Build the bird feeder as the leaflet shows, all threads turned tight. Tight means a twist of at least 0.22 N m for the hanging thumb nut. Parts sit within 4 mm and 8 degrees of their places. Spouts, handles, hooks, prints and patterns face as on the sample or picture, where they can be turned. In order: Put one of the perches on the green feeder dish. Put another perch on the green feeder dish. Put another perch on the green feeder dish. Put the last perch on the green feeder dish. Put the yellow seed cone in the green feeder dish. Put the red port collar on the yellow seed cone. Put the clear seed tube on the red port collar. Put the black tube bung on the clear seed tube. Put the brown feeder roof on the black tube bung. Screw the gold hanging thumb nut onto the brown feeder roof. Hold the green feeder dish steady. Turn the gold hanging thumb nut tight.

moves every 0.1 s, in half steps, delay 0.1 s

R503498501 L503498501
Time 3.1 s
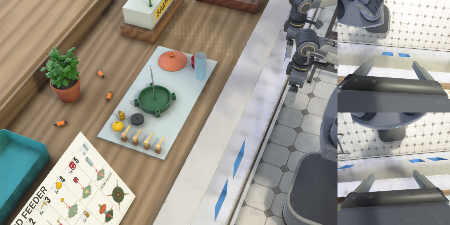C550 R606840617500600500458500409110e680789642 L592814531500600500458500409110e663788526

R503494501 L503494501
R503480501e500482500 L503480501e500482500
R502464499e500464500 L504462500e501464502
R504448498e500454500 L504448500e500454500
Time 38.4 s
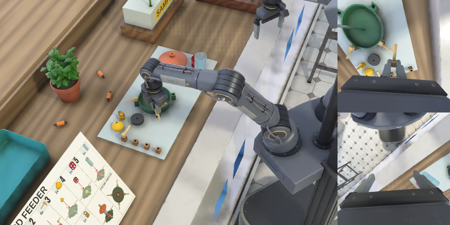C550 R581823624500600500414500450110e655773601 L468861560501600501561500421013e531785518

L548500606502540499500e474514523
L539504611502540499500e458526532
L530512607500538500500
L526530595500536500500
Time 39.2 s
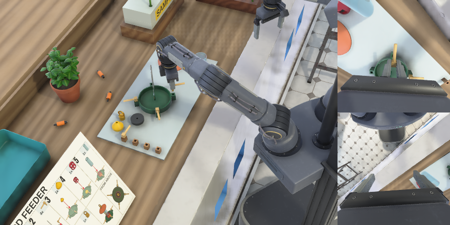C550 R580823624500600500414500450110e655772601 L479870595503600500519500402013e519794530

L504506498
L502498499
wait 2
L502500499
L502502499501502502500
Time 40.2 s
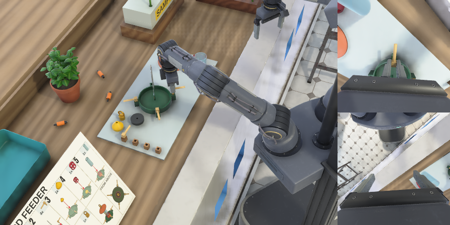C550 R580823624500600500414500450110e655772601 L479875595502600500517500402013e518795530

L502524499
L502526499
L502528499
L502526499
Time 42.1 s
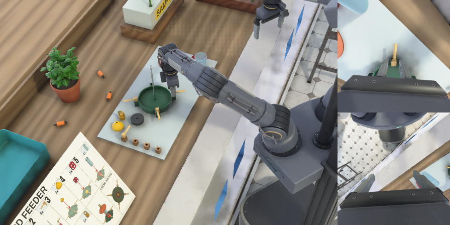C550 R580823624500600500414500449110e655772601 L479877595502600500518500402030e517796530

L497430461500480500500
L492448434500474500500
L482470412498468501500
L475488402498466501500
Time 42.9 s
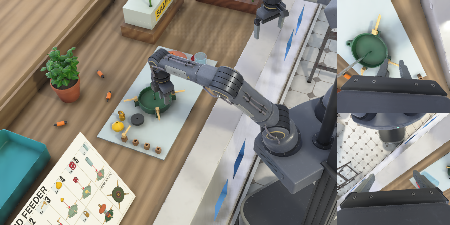C550 R581823624500600500414500450110e655773601 L469863565501600501555500417030e529787518

L427498419498466501500
L424498425498466501500
L418498435498466501500
L411500443499466503500
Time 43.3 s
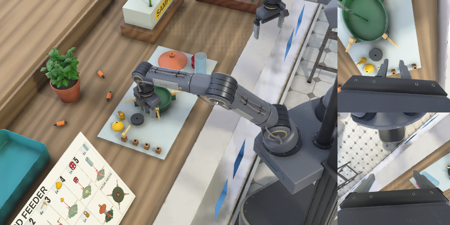C550 R580823624500600500414500450110e655772601 L455863551501600501572500430030e524791517

L406504455499466503500
L407512466499466503500
L428532480498472501500
L452548487498478501500
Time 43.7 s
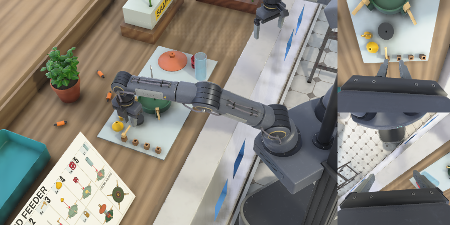C550 R580823624500600500414500450110e655772601 L436864541500600500586500450030e511804520

L477550494501486502500
L495536498501494502500
L504518498
L504506498
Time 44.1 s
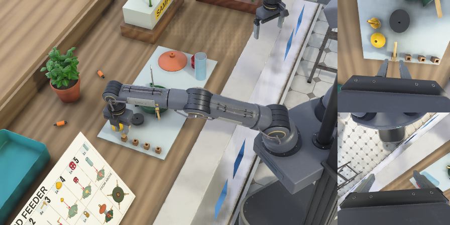C550 R581823624500600500414500449110e656772601 L429874539500600500591500460030e505812522

hold
L503498501
L503500501
L504512500
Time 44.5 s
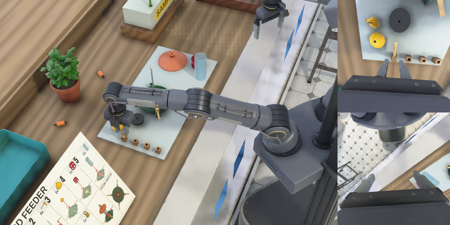C550 R580823624500600500414500450110e655772601 L429875540500600500591500460030e505813522

L504524500e497508490
L504530500
L503528501
L503516501
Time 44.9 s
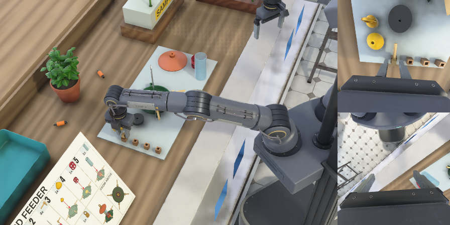C550 R580823624500600500414500450110e655772601 L429880540500600500591500460030e505814521

hold
L504498498
L504496498500502500478
hold
hold
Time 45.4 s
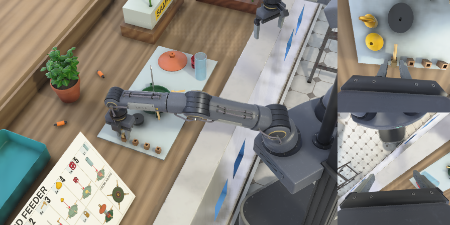C550 R581823624500600500414500450110e655772601 L429882540500600500591500459030e505814521

hold
hold
hold
L502496499
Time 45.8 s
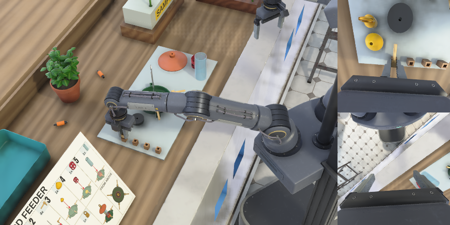C550 R580823624500600500414500450110e655772601 L429882540500600500591500459014e505814521

L502484499
L504468498501500502495
L504450500
L504438500500498500500
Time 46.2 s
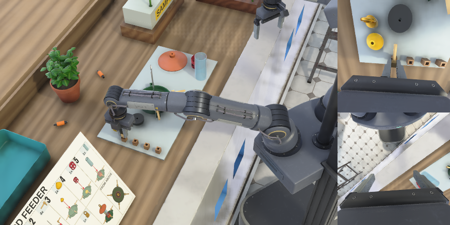C550 R580823624500600500414500450110e655772601 L429878540500600500591500459013e506812521

L513420502500494500500
L522404507500488500500
L530396518500484500500
L531404533500484500500
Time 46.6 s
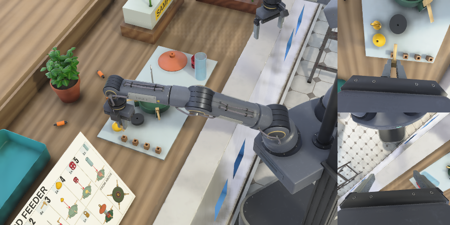C550 R580823624500600500414500450110e655772601 L431861541500600500593501464013e509807524

L522432554500484500500
L514458572502484499500
L513484593501484497500
L519494603500482500500
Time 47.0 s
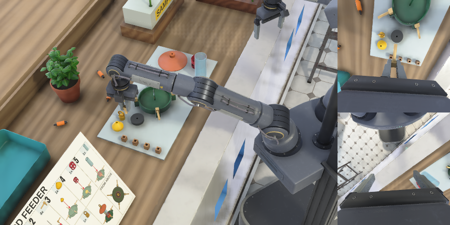C550 R581823624500600500414500450110e655772601 L435849551500600501596500474013e509806530

L526498608500482500500
L531498608503482501500
L535500608503482501500
L540498604503482501500e506504545
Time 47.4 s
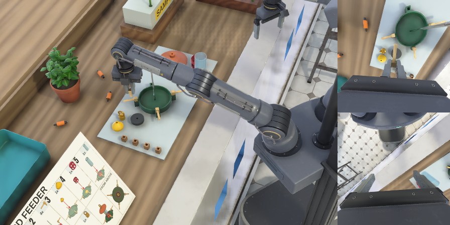C550 R581823624500600500414500450110e655772601 L439848573500600501599500486013e509807541

L546498603502482499500
L550498598502482499500
L555502591500482500500
L555512577501484502500
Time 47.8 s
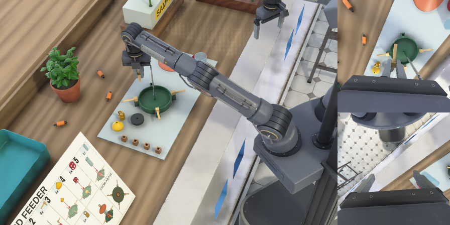C550 R580823624500600500414500449110e655773601 L449848597500600502600500501013e512806553

L544538565503484501500
L528566548502484499500
L512590535502484499500
L501590520501486502500
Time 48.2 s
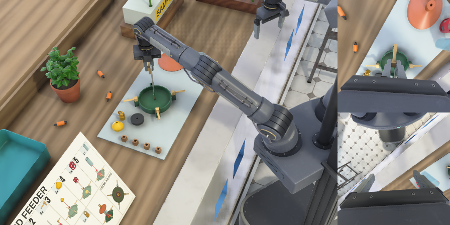C550 R581823624500600500414500449110e655773601 L456859609500600502599500513013e513806555

L498574508e485520497
L502546504
L502520499500500500500
hold
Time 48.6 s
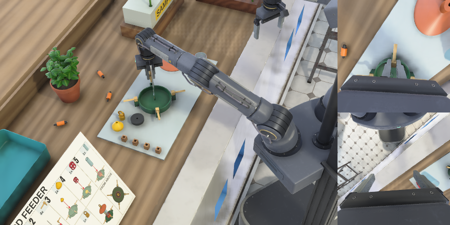C550 R580823624500600500414500450110e655773601 L455872611499600503598500518013e511809554

hold
hold
L504500500
L504502500
L504506500
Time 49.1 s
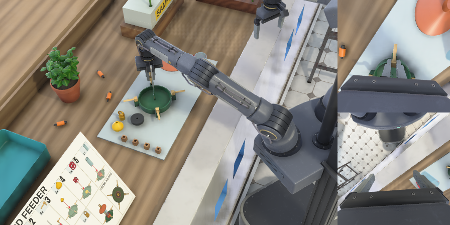C550 R580823624500600500414500450110e655773601 L455873611499600502598500518013e511809554

L504512500
L504516500
L504520498
L504522498
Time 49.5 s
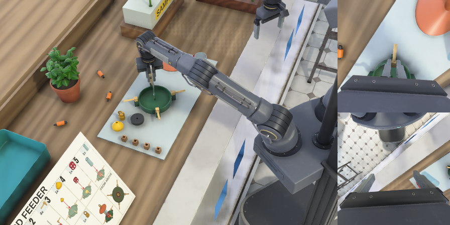C550 R580823624500600500414500449110e655772601 L456876611499600502598500518013e511809554

L504524500
L503524501
L503522501
L504516500
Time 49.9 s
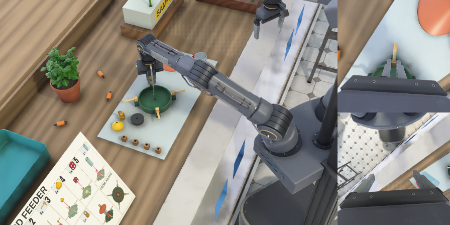C550 R581823624500600500414500449110e655773601 L456880611499600502598500518013e510810554

hold
hold
L504502498499500498500
L504500500499500498517
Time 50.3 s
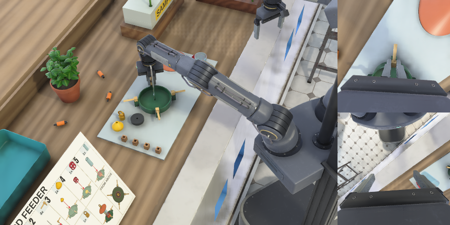C550 R581823624500600500414500449110e655773601 L456880611499600502598501518013e510810554

hold
L504498500
hold
hold
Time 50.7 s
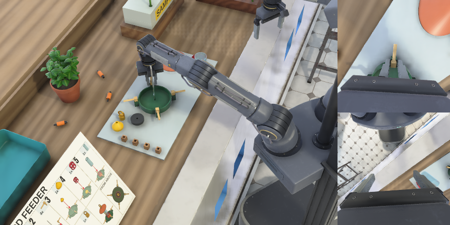C550 R580823624500600500414500450110e655773601 L456880612500600502598500518029e510811554

hold
L501496497
L502482499
L504464498500500500534
L505434497496504500500
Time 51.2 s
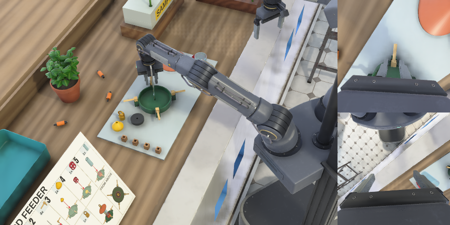C550 R580823624500600500414500450110e655773601 L456878612500600502598500518030e510810554

L507412492491508500500
L511396483488512499500
L514388472486516499500
L517392459483518498500
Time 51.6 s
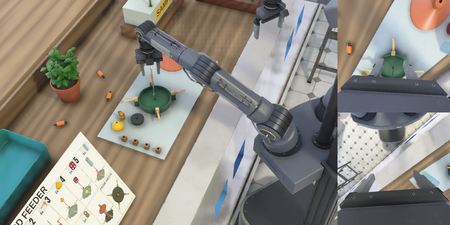C550 R581823624500600500414500450110e655773601 L457860609500600496599500511062e513807557

L516400446481518499500
L515416426481518499500
L512434408479518500500e514462458
L506460392480520501500e514456433
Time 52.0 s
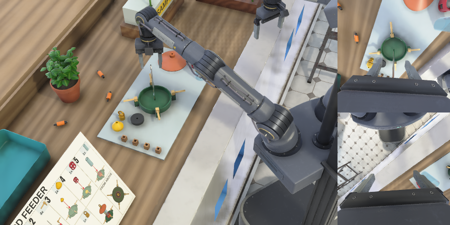C550 R581823624500600500414500449110e655772601 L459840594499598481600500497064e518801555

L498482386480520501500e516456428
L480496386480518501500e511472444
L459496393481518503500e501490463
L435498408481520503500e484516488
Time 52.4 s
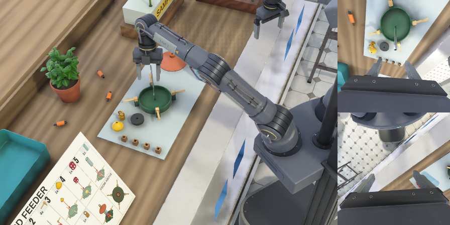C550 R581823624500600500414500449110e655772601 L455838571494595469599500483064e520794543

L418498423480520506500
L409514440480520506500
L408532456480520506500
L416558470480520506500
